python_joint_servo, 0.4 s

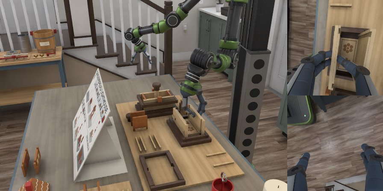R joints 18 38 39 -13 -115 -19, 568 -399 -15, 0 0 -100, 100 0 0, 126, tips 0 -75 146, 12 74 147, -12 74 147. L joints 55 6 106 13 -82 135, 343 612 99, -19 18 -97, 96 24 -14, 5, tips 0 10 144, 12 -12 146, -12 -12 146. Torso joints 813. Base. Camera 565 1639 699, 0 -90 -44, -100 2 -4
right.servo_j([0.309, 0.660, 0.686, -0.218, -2.011, -0.333])
right.gripper.move(0.126)
right.move_thumb(0.000, -0.075, 0.146)
right.move_index(0.012, 0.074, 0.147)
right.move_middle(-0.012, 0.074, 0.147)
left.servo_j([0.961, 0.113, 1.857, 0.228, -1.427, 2.361])
left.gripper.move(0.005)
left.move_thumb(0.000, 0.010, 0.144)
left.move_index(0.012, -0.012, 0.146)
left.move_middle(-0.012, -0.012, 0.146)
torso.move(0.813)
base.move(0.000, 0.000, 0.000)

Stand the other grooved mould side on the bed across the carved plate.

right.servo_j([0.308, 0.660, 0.688, -0.218, -2.014, -0.332])
left.servo_j([0.962, 0.106, 1.827, 0.231, -1.395, 2.354])
left.gripper.move(0.000)
left.move_thumb(0.000, -0.015, 0.130)
left.move_index(0.012, 0.011, 0.134)
left.move_middle(-0.012, 0.012, 0.133)
